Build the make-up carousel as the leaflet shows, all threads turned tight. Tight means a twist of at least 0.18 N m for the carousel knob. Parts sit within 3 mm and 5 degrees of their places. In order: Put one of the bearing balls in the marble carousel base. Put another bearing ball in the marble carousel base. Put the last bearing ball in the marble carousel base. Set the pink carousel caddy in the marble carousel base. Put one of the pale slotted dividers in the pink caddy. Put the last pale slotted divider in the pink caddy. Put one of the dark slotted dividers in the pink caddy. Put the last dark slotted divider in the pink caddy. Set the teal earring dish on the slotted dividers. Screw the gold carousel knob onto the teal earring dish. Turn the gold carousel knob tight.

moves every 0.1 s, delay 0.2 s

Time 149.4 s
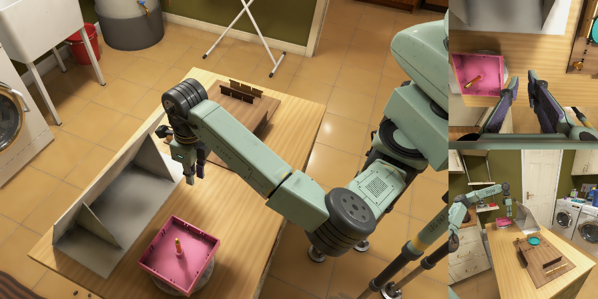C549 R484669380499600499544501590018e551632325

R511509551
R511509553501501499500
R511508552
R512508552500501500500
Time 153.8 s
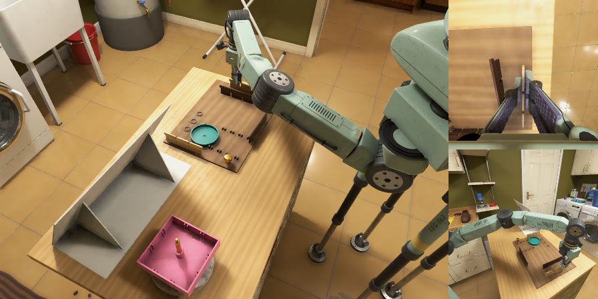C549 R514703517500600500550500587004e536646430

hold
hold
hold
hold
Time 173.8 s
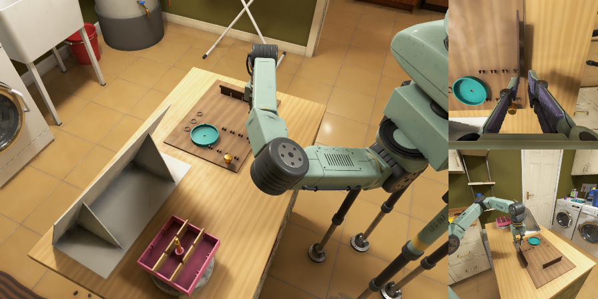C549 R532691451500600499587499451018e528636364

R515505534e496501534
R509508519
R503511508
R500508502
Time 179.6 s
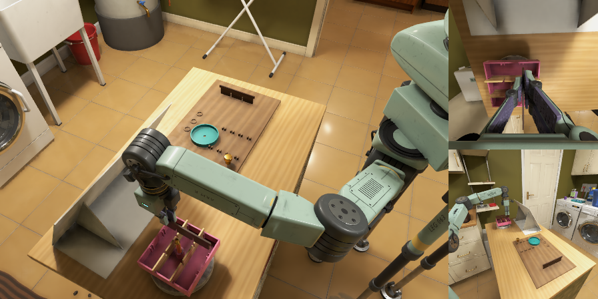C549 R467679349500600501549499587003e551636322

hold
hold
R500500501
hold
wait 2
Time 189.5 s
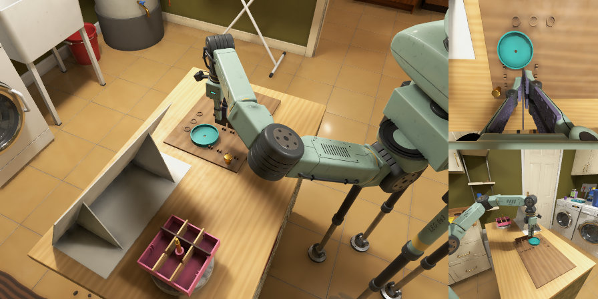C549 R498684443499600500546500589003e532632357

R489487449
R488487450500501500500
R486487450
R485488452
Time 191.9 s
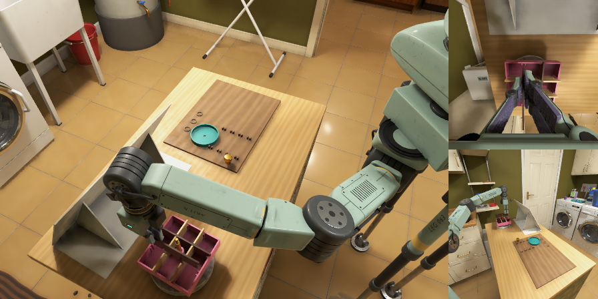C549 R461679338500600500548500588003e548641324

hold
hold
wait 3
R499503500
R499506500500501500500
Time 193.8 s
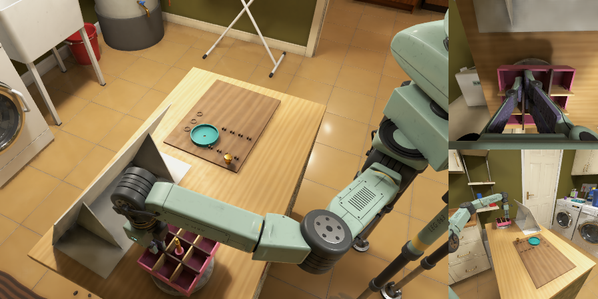C549 R461692338500600500549500587003e548647321

R500500500500500500507
hold
hold
hold
hold
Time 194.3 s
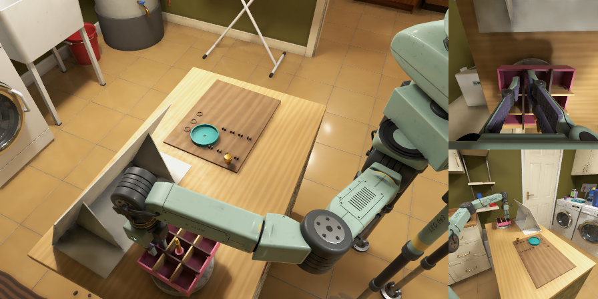C549 R461692338500600500549500587013e548647321

R500492500
R501484502
R507481513
R513484525499500500540
R519493535499500500540
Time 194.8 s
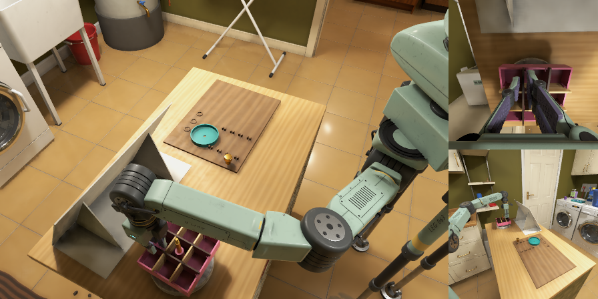C549 R461689339500600500549500587013e548646322

R524503543500500500540
R526507547501499500540
R526507548501499499540e501504498
R526508548501500499540
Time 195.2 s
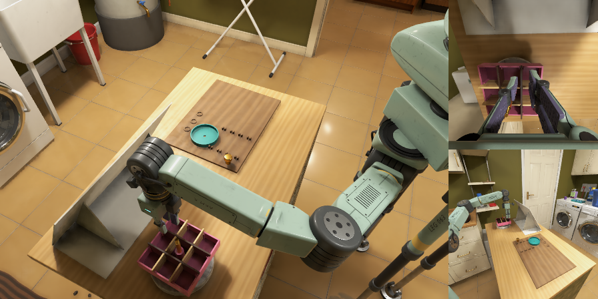C549 R470686356499600499549501587030e552643319

R525508547501500499540
R525507547501500499540
R525507548500500499540
R524508549500500500540
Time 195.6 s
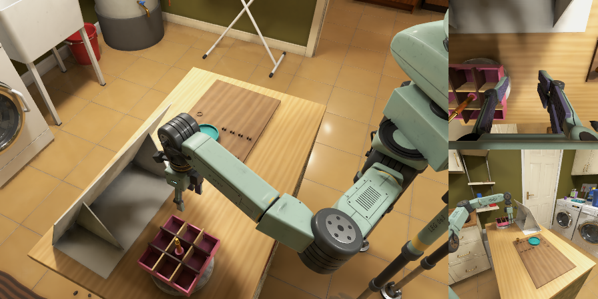C549 R481689376499600500548501588065e550643321

R522508548501499500533
R519508549
R515508550
R510508552
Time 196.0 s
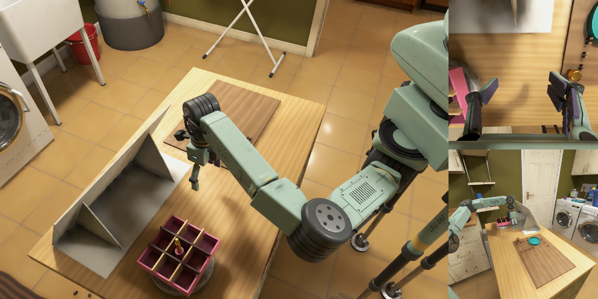C549 R490692395499600499547501588096e546642325

R505508553
R498508553
R491508552
R486507550
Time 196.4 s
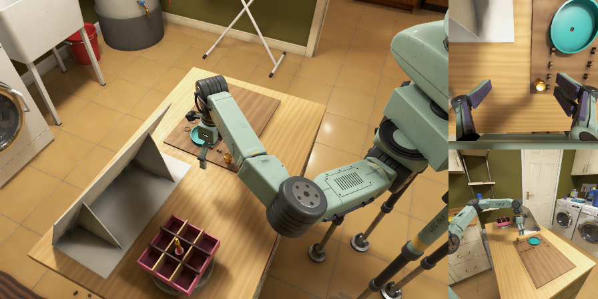C549 R495696421500600500547500588112e534641343

R483507549500499500500
R484508542
R487509534
R492510519
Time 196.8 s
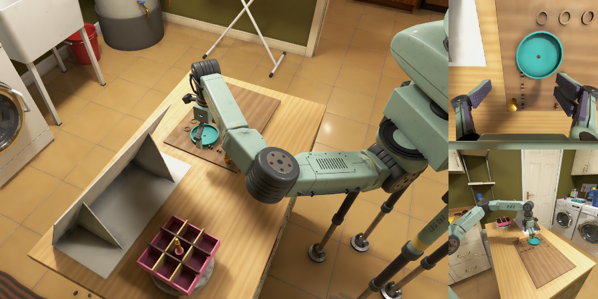C549 R488699443501600499546501589111e526643364

R496510507
R498507500
R499503499
hold
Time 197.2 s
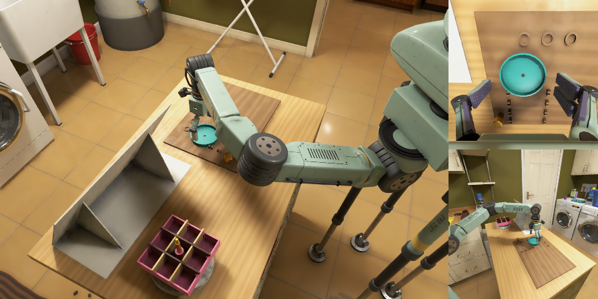C549 R486704450500600499546500589112e524646369

hold
hold
R500507500
R500515500501500500500
R500516499
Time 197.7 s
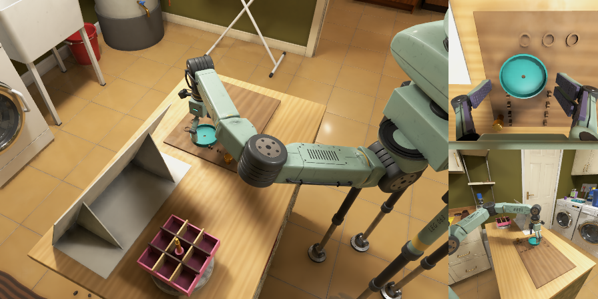C549 R485705450500600500546500589112e524646369

R500513499
R501509500
R500507501
R500504500
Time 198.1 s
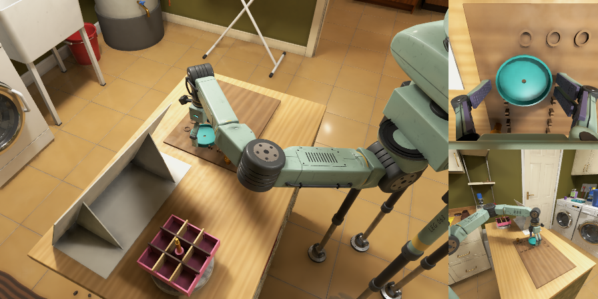C549 R486711450500600500546500589112e524649368

hold
hold
R500500500500500500479
hold
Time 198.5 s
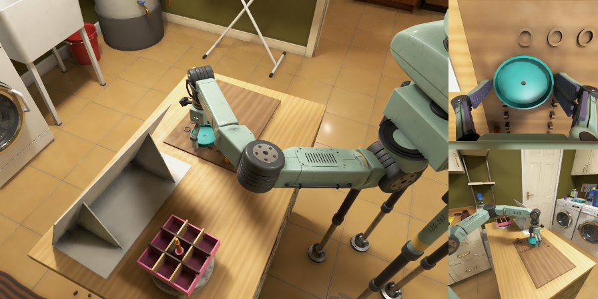C549 R486712450500600500546500589112e523650367

hold
hold
hold
hold
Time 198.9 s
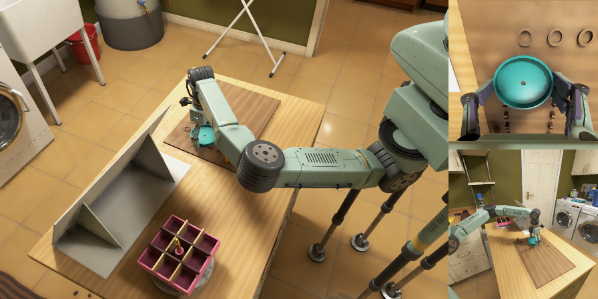C549 R486712450500600500546500589099e523650367

hold
R500500500500500500490
hold
hold
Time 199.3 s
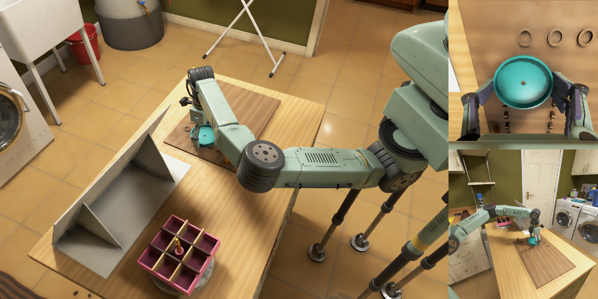C549 R486712450500600500546500589098e523650368

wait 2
R500492500
R500483497
R502476486500496500500e504491488
R504474474500492500500
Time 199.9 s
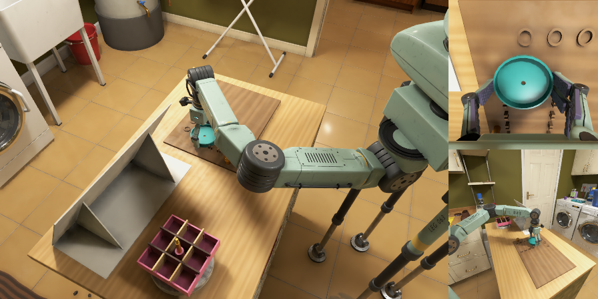C549 R486710450500600500546500589098e524648367

R506478461500490500500
R508483453500488499500
R508485448500486499500
R508486449499486499500
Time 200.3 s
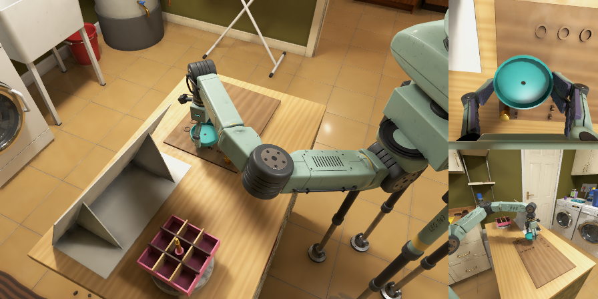C549 R487701439499600501537500593098e527644358

R507486450499486499500
R505486449500486499500
R503485448500485499500
R501485448499485499500
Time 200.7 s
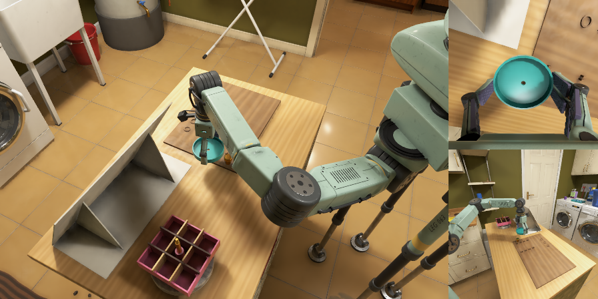C549 R491693414499600500514500599098e540638335

R498485449499486500500
R496485449500486500500
R493485449500486500500e522498480
R490486450499486500500
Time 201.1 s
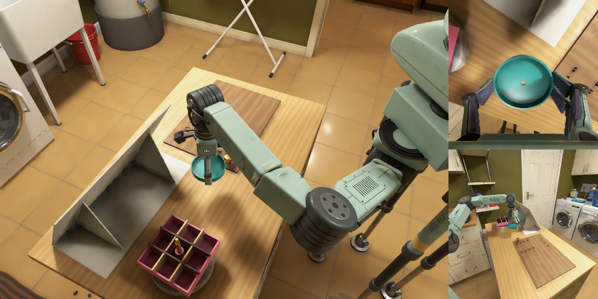C549 R491687391499600500492499600098e552635322

R487486450499485499500
R485485451500486500500
R483486451500486500500
R482486452499486500500
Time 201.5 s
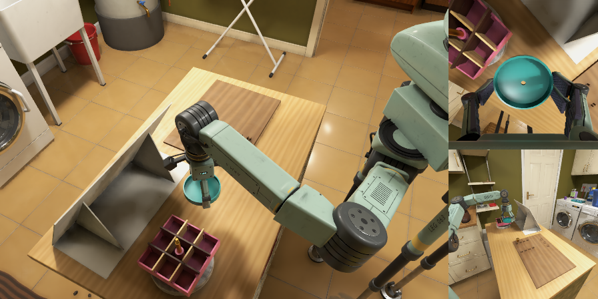C549 R487680369500600501470499595098e560634316

R482486453499486500500
R483488455499487501500
R486495461499489501500
R489503470499491500500
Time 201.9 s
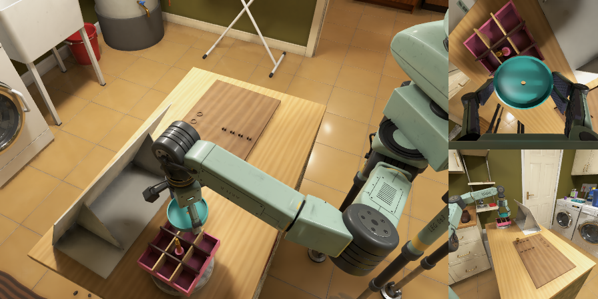C549 R479674348500600501451499587098e562633316

R493510484499495500500
R497512495
R500508500
R500503500
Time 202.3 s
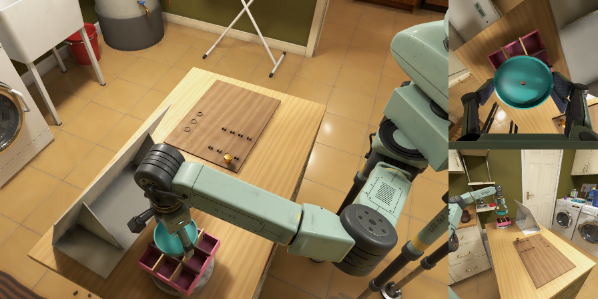C549 R475676337500600500442500581098e561634315

hold
R500500500
hold
hold
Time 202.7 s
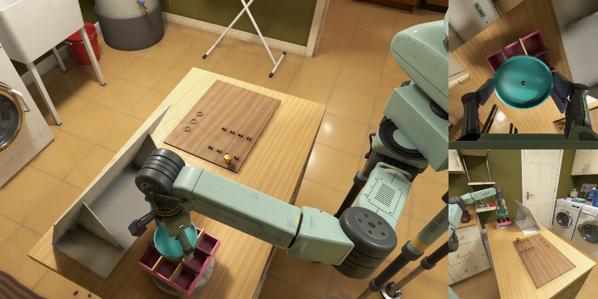C549 R475677337500600500442500581098e561635315

hold
R500502501
R500504501
R500505500
R500505500
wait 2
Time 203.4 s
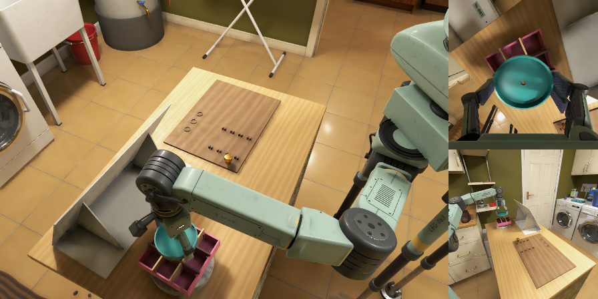C549 R475679337500600500442500581098e561636315

hold
R500504500
R500507500
R500508500
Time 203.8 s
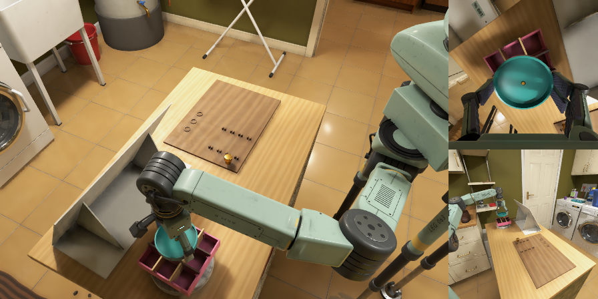C549 R475680338500600500442500581098e561636314

R500505500
R500503500
hold
hold
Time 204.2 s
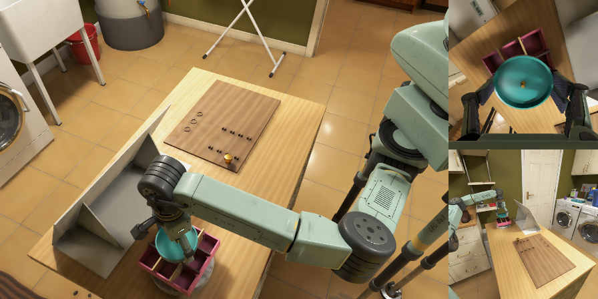C549 R475683338500600500442500581098e561637314

hold
R500500500500500500510
hold
hold
hold
